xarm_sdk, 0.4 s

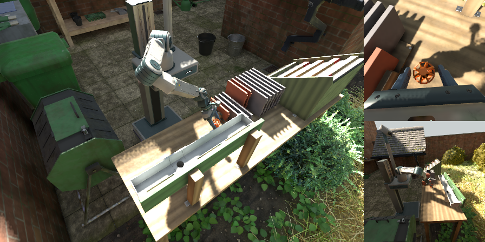R 523 77 48, 51 26 -82, 46 -89 0, 65. Base. Camera 1015 -572 965, -52 40 -75, 60 80 1
arm.set_servo_cartesian([523.2, 76.8, 47.8, 179.7, -35.0, 27.3])
arm.set_gripper_position(505)
base.move(0.0, 0.0, 0.0)

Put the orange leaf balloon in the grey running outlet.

arm.set_servo_cartesian([523.0, 77.4, 47.7, 179.7, -35.1, 27.3])
arm.set_gripper_position(482)
